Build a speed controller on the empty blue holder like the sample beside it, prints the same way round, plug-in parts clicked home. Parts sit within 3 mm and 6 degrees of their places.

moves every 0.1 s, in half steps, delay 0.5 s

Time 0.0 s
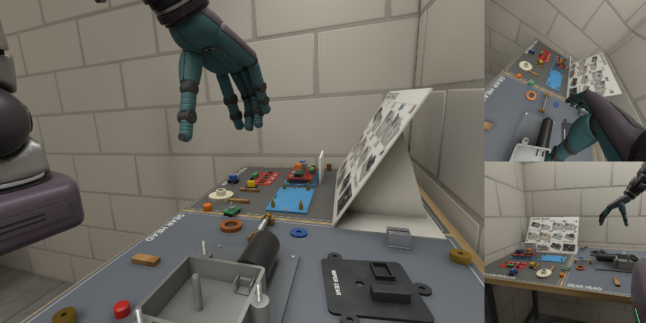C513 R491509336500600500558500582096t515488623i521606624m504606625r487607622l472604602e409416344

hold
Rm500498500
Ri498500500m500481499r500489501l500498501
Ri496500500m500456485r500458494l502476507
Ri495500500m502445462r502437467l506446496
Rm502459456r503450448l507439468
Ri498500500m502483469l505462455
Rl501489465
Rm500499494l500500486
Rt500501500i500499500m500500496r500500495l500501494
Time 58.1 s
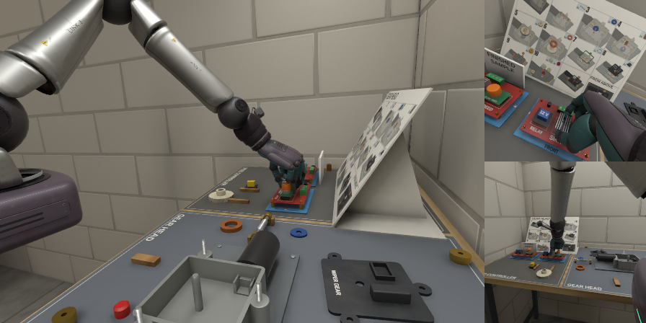C513 R528556412511596526593500463015t516525624i516564623m507545563r490543556l478542551e437444404

hold
hold
R501504498499500504500t504536486i506465484
Rt501513497i502487497
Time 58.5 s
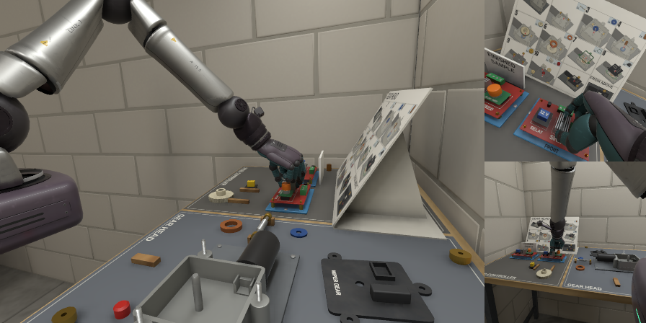C513 R528556412511596526593500463015t516525624i516565624m507545563r490543556l478542551e436443403

Rt500499500i500501500
Rt500498500i500504500
Rt500497499i500505500
Rt500484500i500518501m500499505r500498503l501498502
Rt500483500i499521501m500498507r500497504l501497503
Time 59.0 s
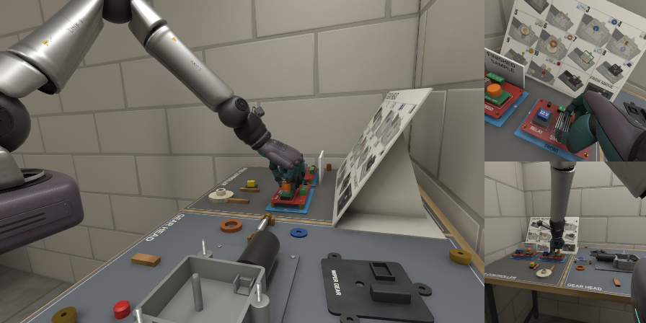C513 R528556412510596526593501463015t516525624i516565624m507545563r490543556l478542551e436443403

R501492498t500490500i499524500m500498508r500500505l500498505
R503460497t500499500i499526499m499500506r500500503
R502424494t500503501i500526499m499501504r500500502l500500503
R494388490i500516499r500500502
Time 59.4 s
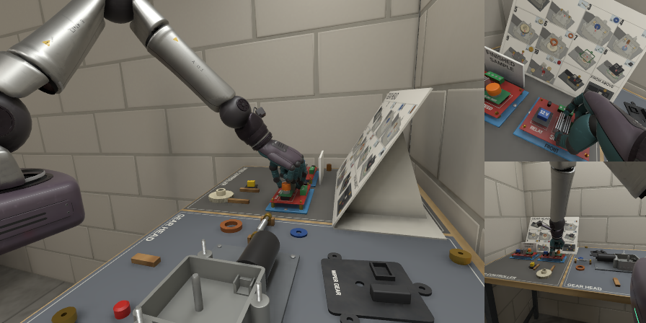C513 R528557412509596526593501463021t515521624i516568624m507545563r490543556l478542551e437443402

R481368486t500502500i500492501r500500502l501500502
R464372480i500486502m500500501r500500502
R451392474i500488501r500500502l500500502
R442430469r500500502
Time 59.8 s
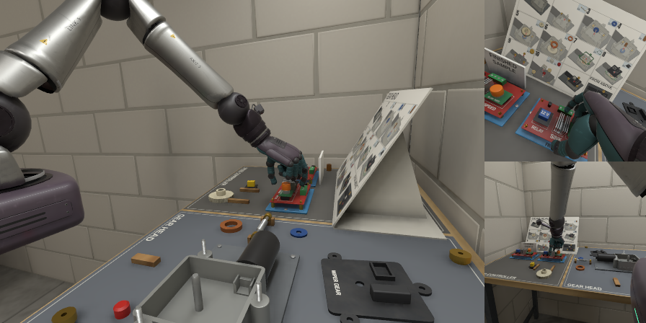C513 R528555413509596526593501463040t515508624i515582625m507543572r490541561l478539556e436442402

R442464469l500500501
R458488478r500499501
R478498488r500499501
hold
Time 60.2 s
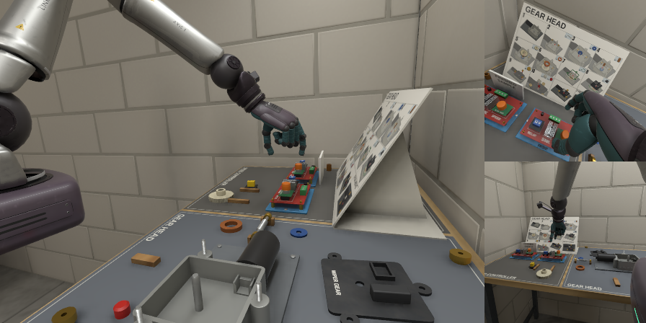C513 R524531410509596526593501463040t515511624i515587626m506544574r490541564l479539558e426430391

R499500498
hold
hold
hold
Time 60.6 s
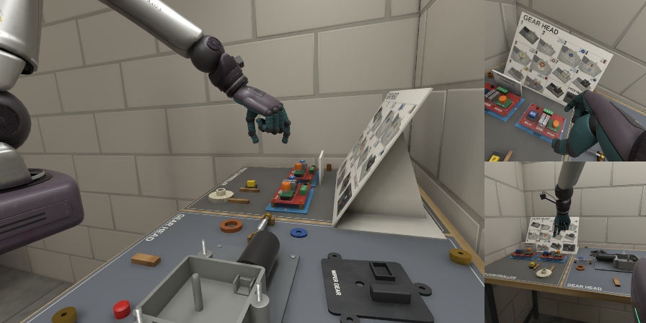C513 R515524405509596526593501463038t515511624i515584625m506544574r490541566l478539560e415423384

hold
hold
hold
hold
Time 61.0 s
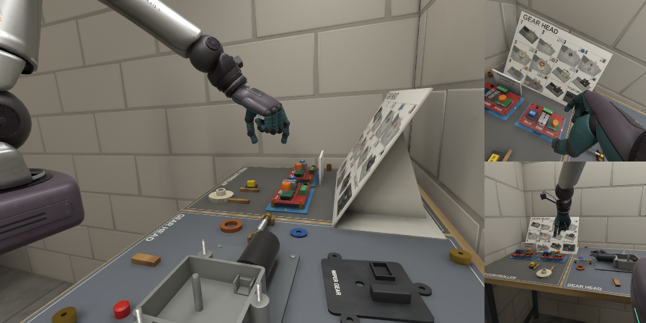C513 R515525405509596526593501463038t515511624i515584625m506544574r490540566l478539560e414423383

hold
hold
hold
hold
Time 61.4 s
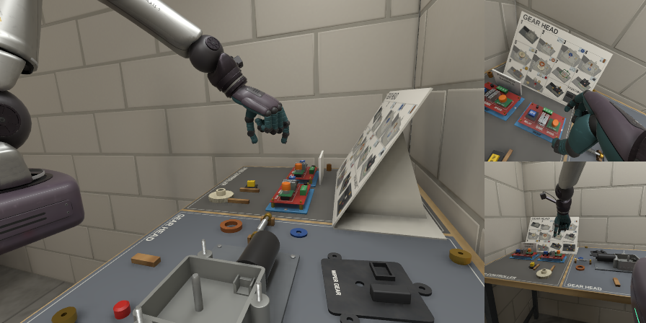C513 R515524405509596526593501463038t515511624i515584625m506544574r490540566l478539560e415423383

done
